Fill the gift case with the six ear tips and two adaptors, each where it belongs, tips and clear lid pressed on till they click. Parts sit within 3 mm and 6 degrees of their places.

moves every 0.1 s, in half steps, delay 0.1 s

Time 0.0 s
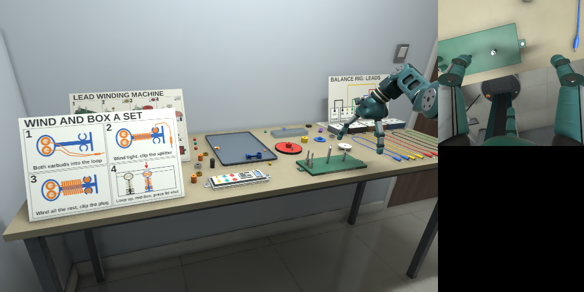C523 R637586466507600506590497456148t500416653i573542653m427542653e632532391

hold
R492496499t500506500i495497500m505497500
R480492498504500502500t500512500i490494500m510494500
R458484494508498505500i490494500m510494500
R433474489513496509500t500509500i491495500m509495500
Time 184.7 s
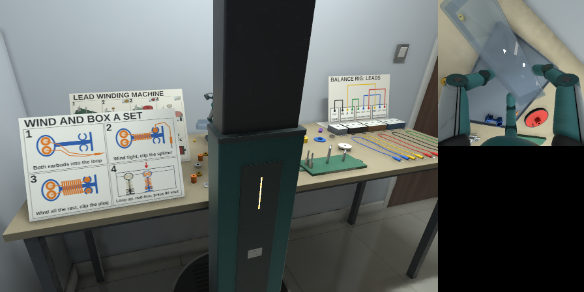C523 R513593529508597523596486525066t500462651i544525653m470518651e512543456

R565488513515534510500
R559492512515534510500
R555494510517534508500
R553496509517534508500
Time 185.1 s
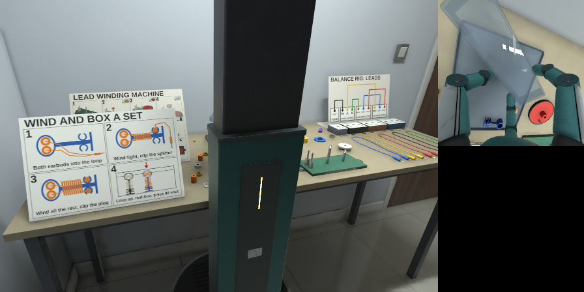C523 R524591532508595531600491502066t500462651i544525653m470518651e511543454

R553498509517536508500
R553500511513536507500
R553502511510536505500
R555500514507538507500
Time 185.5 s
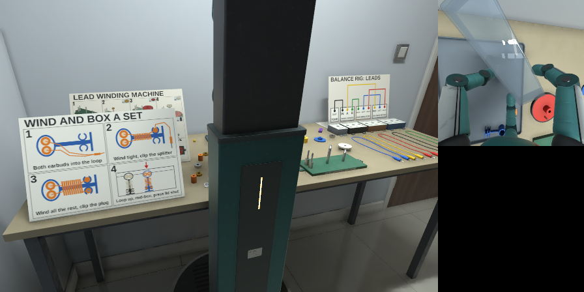C523 R536590534511592538597498476066t500462651i544525653m470518651e510543452

R555500514505538509500
R555500514499536510500
R555500514493536511500
R555502516489534513500
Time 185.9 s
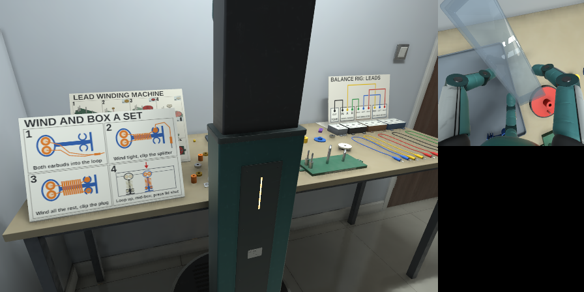C523 R549590537515593534585505448066t500462651i544525653m470518651e513543457

R555506516487532513500
R553510515484532515500
R551512515482532516500
R547520517480528516500
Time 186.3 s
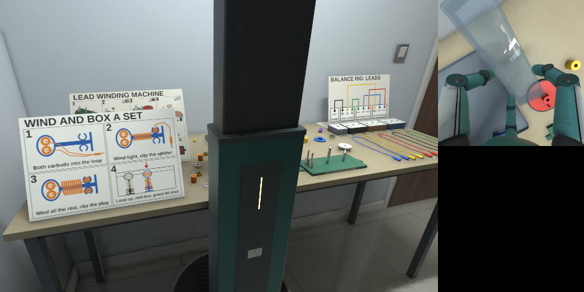C523 R560593540511597520570507429066t500462651i544525653m470518651e522542466

R545528517478528516500
R538542518477528514500
R530554519479526514500
R517560514487518509500
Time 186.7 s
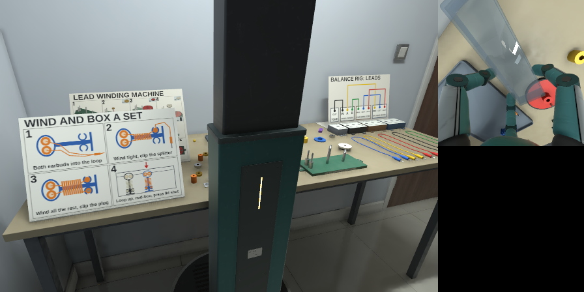C523 R567600542503600504556502417066t500462651i544525653m470518651e530539475

R505554509494510503500
R498538504
R498518504
R500510502
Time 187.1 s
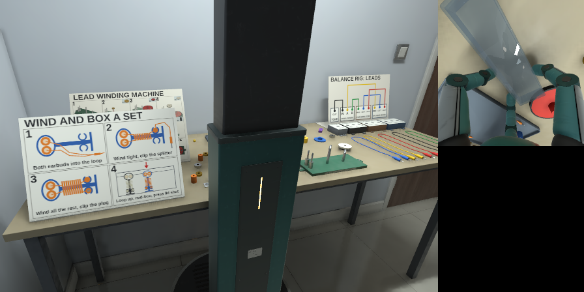C523 R569610544500600499550499413066t500462651i544525653m470518651e535535481

R500508500
hold
hold
hold
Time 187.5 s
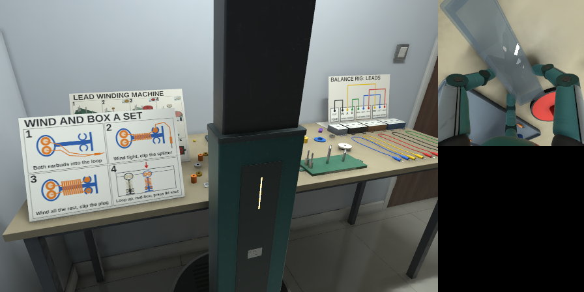C523 R569611544500600500550500413066t500462651i544525653m470518651e535535481

Rt500513496i469482491m516491494
Rt500506498i477486494m509495497
Rt500493501i492495499m494503501
Rt500484502i503502500m484509502
Rt500483502i504503500m482510502
Rt500485501i505503500m483510501
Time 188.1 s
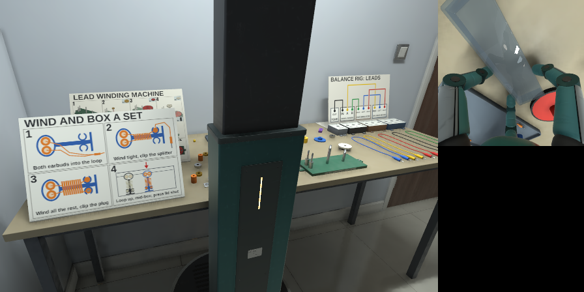C523 R569611544500600500550500413085t500449653i545526653m458524653e535535481

Rt500494500m492504500
R500500500500500502500t500500499i501501500m499501500
hold
R500494500t500502500
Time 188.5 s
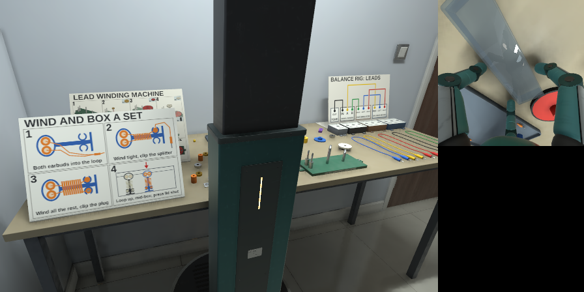C523 R569611544500600500550500413096t500444652i548528653m451528653e536535482

R500486500
R500478500
R500472500
R498468500
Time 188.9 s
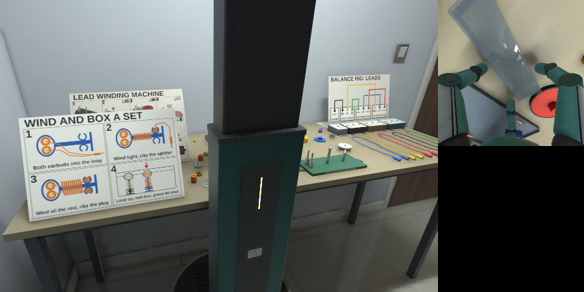C523 R569607544500600500550500413095t500445653i548528653m451528653e535536481

R498464500500498498500t500502500i498499500m502499500
R492446497506490497500t500508500i493496500m507496500
R484428496511482493500t500511500i490494500m510494500
R467426493515474489500t500512500i490494500m510494500
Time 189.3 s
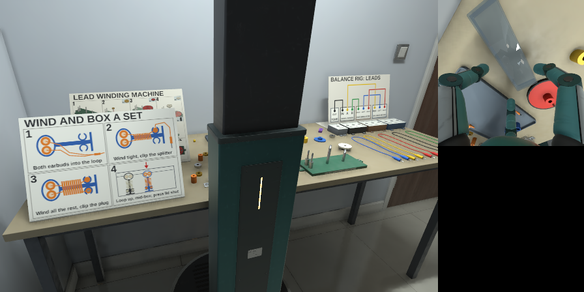C523 R567596544502600504556502417082t500451653i543525653m457525653e532537477

R447440489517470488500t500512500i490494500m510494500
R435458485517468488500t500512500i489494500m511494500
R431472487515468489500t500512500i489494500m511494500
R431484489515468489500t500513500i489494500m511494500
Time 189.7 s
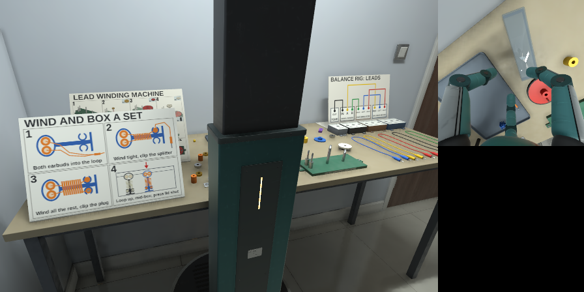C523 R555586542509598518573505432054t500466653i531518653m469518653e522541468

R431490487513466491500t500513500i489494500m511493500
R431496487511464491500t500512500i489494500m511493500
R431498487511464493500t500506500i495497500m506497500
R431500487507464493500t500504499i495497499m506497499
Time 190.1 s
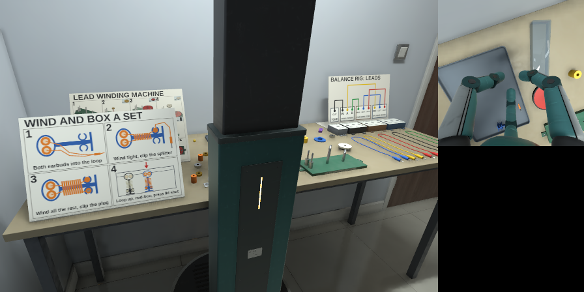C523 R542584540511595528587505450028t500479653i520512653m480512653e517543462

R433500487503462494500t500504499i496498498m504497498
R433500489498462496500t500507497i491495496m509495496
R433500489496462498500t500501500i499500500m501499500
R435502489494462501500t500503498i496497498m505497498
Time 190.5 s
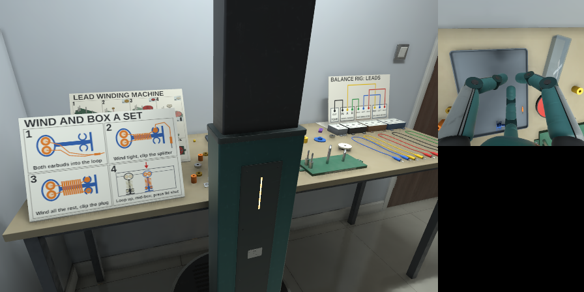C523 R528584538507595531597501475015t500485651i514508650m486508651e513543457

R437504490493462505500t500496502i502501502m497502502
R439504490493464509500t500497501
R439506490495464514500
R441506490496464516500
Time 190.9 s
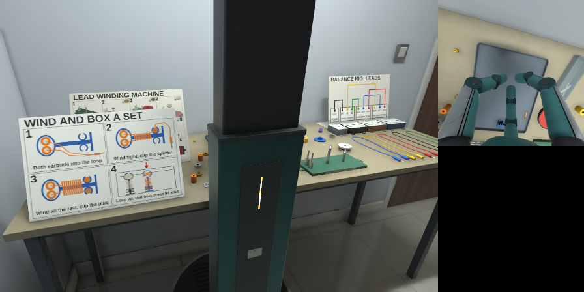C523 R512585535493596527600506505019t500482652i515509652m485509652e513543459

R439508490496464516500
R437512490498466516500
R435518489498466516500
R429522489498466518500
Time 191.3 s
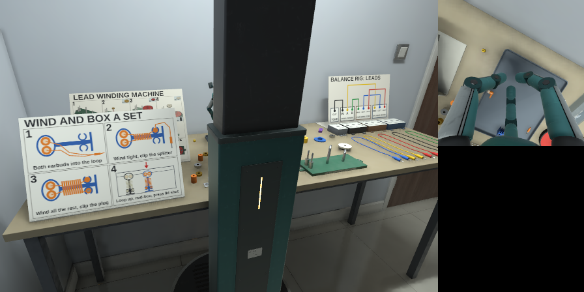C523 R498588533476595522594517530020t500482652i515509652m484509652e513543462

R425526488496466516500
R433528489493472511500
R444526492491478507500
R464518496494488503500
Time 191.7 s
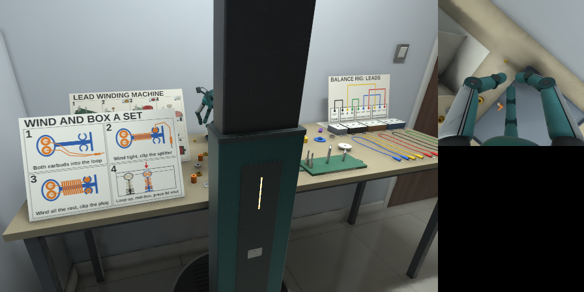C523 R484593530464593511584526548020t500482652i515509652m484509652e513542466

R480510498496494502500
hold
hold
hold
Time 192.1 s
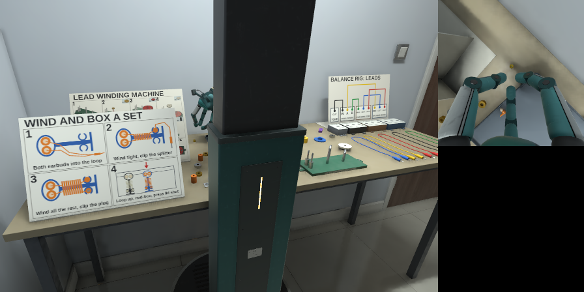C523 R481594530464593509582528549020t500482652i515509652m484509652e512542468

hold
R500502500
hold
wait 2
R490508501499500494500
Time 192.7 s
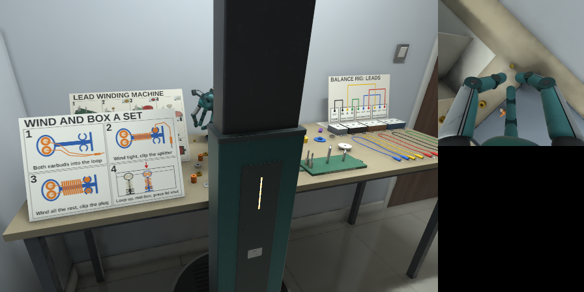C523 R481595530463593509582528549020t500482652i515509652m484509652e512542468

R481518504497500486500
R473530507494500475500
R471536509493500467500
R473540507491502465500
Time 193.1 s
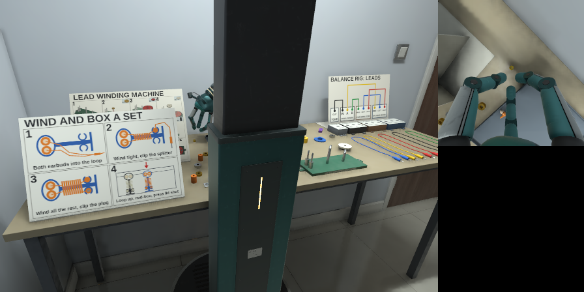C523 R478599531476597506585518549020t500482652i515509652m484509652e510541471

R477544506491502465500
R483546504495500473500
R492546501498500484500
R498534500499500492500
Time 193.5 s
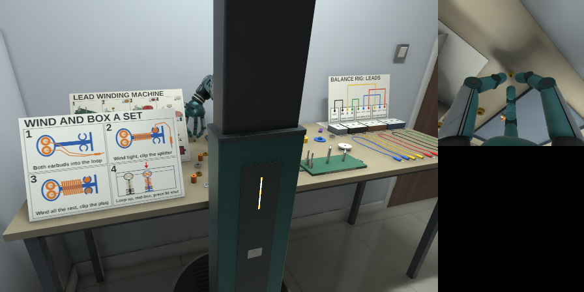C523 R474608532497600501588503548020t500482652i515509652m484509652e506540476

R500518500
hold
hold
hold
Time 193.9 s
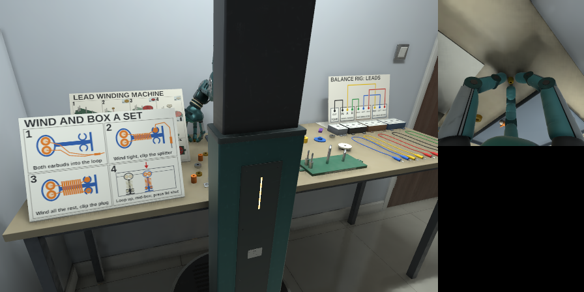C523 R474613532500600500588500548020t500482652i515509652m484509652e505540478

Rt500502500i498499500m502499500
Rt500505500i496498500m504498500
hold
Rt500505500i496498500m504497500
Rt500505500i496498500m504497500
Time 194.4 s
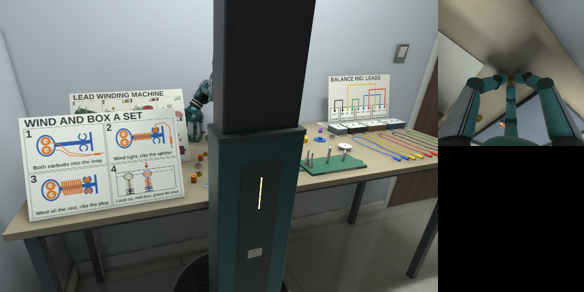C523 R474613532500600500588500548013t500486652i513507652m487508653e505540478

Ri496498500m504497500
Rt500500499i499499499m501499499
Rt500501499i497498498m503498498
hold
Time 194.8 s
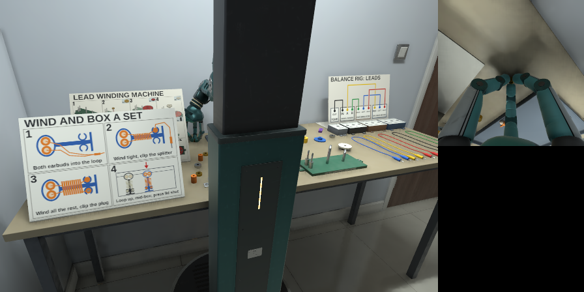C523 R474612532500600500588500548008t500488652i511506653m489506653e505540478

Ri498499499
Rm502499499
hold
hold
R500488500
